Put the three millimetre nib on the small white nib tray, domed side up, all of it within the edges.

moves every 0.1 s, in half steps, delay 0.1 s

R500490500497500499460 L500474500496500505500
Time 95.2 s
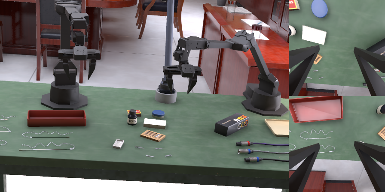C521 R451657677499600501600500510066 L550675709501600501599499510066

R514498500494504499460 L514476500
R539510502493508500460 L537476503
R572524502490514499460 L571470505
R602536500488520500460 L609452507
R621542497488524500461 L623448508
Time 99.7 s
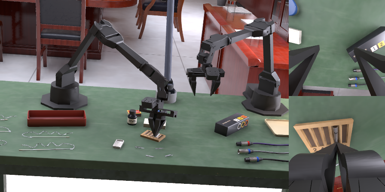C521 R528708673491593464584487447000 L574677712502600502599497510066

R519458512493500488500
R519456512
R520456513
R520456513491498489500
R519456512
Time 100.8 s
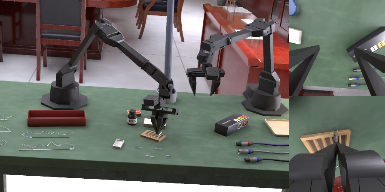C521 R530708677493592462583484447000 L574677712502600502599497510066

R514458503495500489500
hold
hold
R510458501494498490500
R510458501
hold
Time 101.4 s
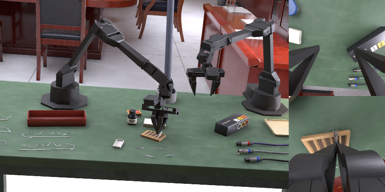C521 R531708678494592462583484447000 L574677712502600502599497510066

hold
R511458498
R511456498
R514448496494500490500
R515440493
R515432490493500488500
R514428491496500490500
R513438494507498493500
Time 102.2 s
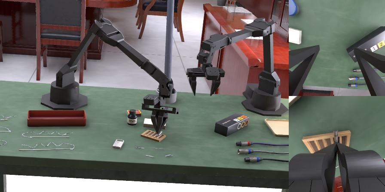C521 R531708678494592461583483447000 L574677712502600502599497510066

R511452498521498499500
R507468500530498502500
R507480503533498503520
R507486507531498497500
R511476510526500488500
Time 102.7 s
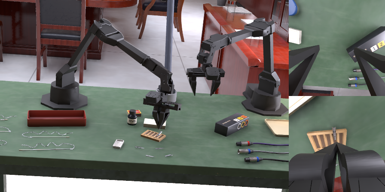C521 R531703679492596474585492447000 L574677712502600502599497510066

R515464512522500482500
R517462513515500479500
R519464512506500480500
R518466510497500481500
R517468508491500482500
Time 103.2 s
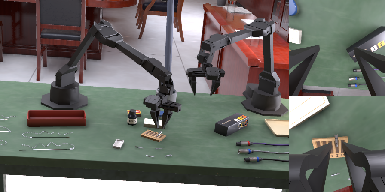C521 R532704682497599489585497447020 L574677712502600502599497510066

R516466507489500483500
hold
hold
hold
hold
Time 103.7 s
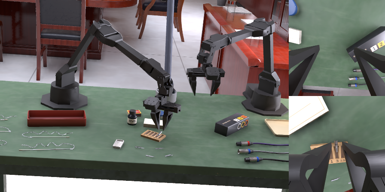C521 R534706684502599488584492447020 L574677712502600502599497510066

R511462495490500488497
R511470495489500486500
R511478498488500484500
R511480498488498484500
R511474498
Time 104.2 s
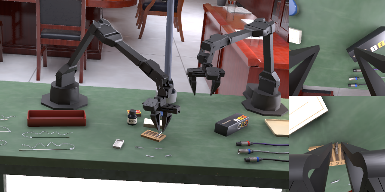C521 R534709684504599486584488447017 L574677712502600502599497510066

hold
hold
hold
R508456495493500488491
R508458495
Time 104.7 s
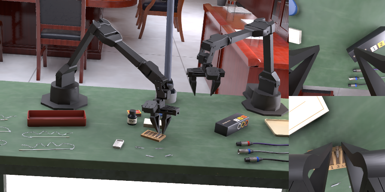C521 R534710684506599484584486448016 L574677712502600502599497510066

R508460495491500486500
R510460494493500488497
hold
hold
hold
R508458495495500492509
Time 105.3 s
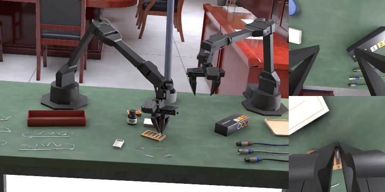C521 R534711684508598483584484448005 L574677712502600502599498510066

hold
L501466497
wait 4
R512442493494500490500
R514428491
R512426493498500497500
R511430491504500507500
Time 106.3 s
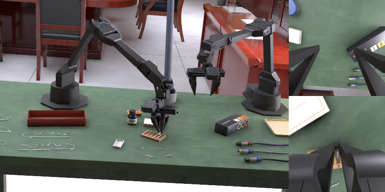C521 R534710684508598483584484448006 L575677712502600502599498510066

R506442491510500515500
R502460492514502519500
R499482494512502516500
hold
R504488495502500503500
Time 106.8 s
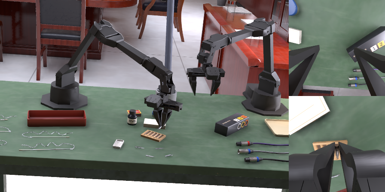C521 R533704684497599490585497447006 L575677712502600502599498510066

hold
hold
R485462483497496495500
R464438468495492492500
R436428451494488490500
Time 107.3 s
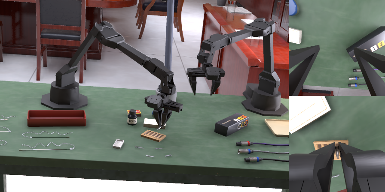C521 R532704683495599492585500448006 L575677712502600502599498510066

R421416434493484485500
R409424427494480487500
R400438423495480489500
R398450425496480490500
R398456425496480490500
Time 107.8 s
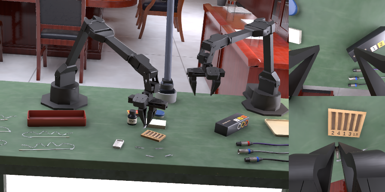C521 R516699672498600492591499460006 L575677712502600502599498510066

R398462425497480492500
R399472426499480494500
R414498438500484496500
R435520456502490499500
R461522475
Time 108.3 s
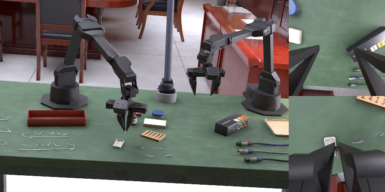C521 R498699660499600495596500472006 L575677712502600502599498510066

R481518488
R492510495
hold
R499500498
R498514497
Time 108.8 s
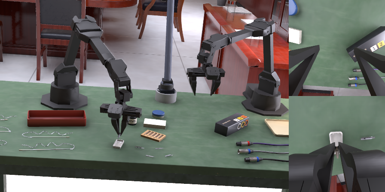C521 R493702657499600495597500474006 L575677712502600502599498510066

R496526498
R496530498
R497526499
R499520498
R499516498
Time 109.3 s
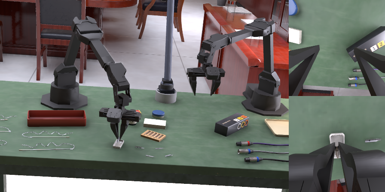C521 R493707657499600496597500474006 L575677712502600501599498510066

R499514498
R499514498
hold
hold
hold
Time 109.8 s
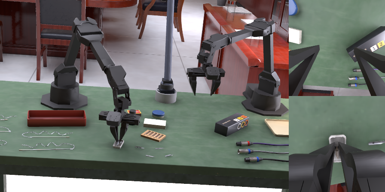C521 R493710657499600496597500474006 L575677712502600501599498510066

hold
R499498498500500500510
R499498498500500500504
hold
hold
hold
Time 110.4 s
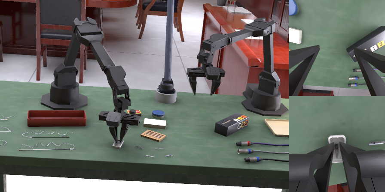C521 R493710657499600496597500474010 L575677712502600501599498510066

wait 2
R506462494494500494500
R508430490487500491500
R507402489
R506378491487500491540
R509366499490500492540
R510362505491500494540
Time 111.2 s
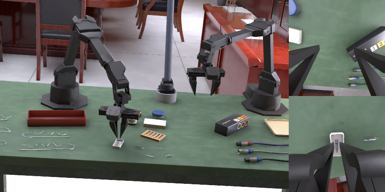C521 R492703657500600494597499474014 L575677712502600501599498510066

R512358511491500494540
R511360514493500493538
R510384508
hold
R506438499491500494500
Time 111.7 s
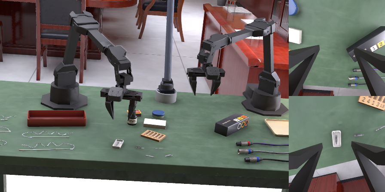C521 R493688660500600495597499474055 L575677712502600501599498510066

hold
hold
hold
hold
hold
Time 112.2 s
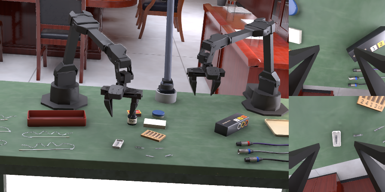C521 R493686660500600496597499474066 L575677712502600501599498510066

hold
hold
hold
hold
hold
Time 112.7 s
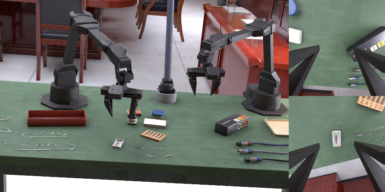C521 R493686660500600496597499474066 L575677712502600501599498510066

done
